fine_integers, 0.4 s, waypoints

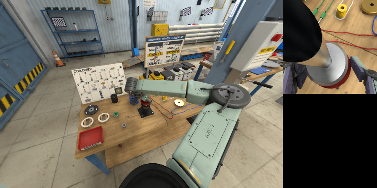R 722 138 146, 55 -17 -82, -40 -92 -7, 78. Base. Head 17 41. Camera 237 25 623, 72 22 -66, 30 -96 0
72162,13816,14560,28755,-6308,9320,7779,0,0,0,3004,7143

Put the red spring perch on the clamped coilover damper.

72153,13776,12718,28766,-6311,9299,6594,4,-26,0,2975,7145
